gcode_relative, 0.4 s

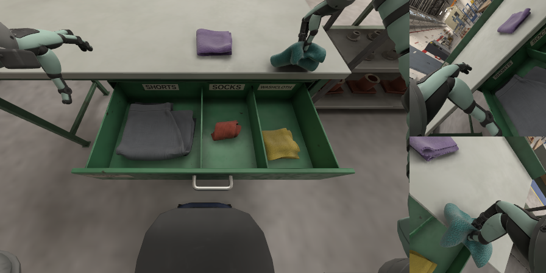R 690 -309 276, -35 0 -94, 94 0 -35, 8, tips 10 19 105, 18 38 104, 3 40 106. L 491 266 336, 9 0 -100, -100 -2 -9, 81, tips 13 31 89, 18 -110 90, 3 -110 91. Base. Head 0 45. Camera 246 0 550, 42 0 -91, 0 -100 0

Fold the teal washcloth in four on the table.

T1 G91 G1 X-0.9 Y-1.0 Z-2.3 A0.0 B0.0 C0.0 S0.0
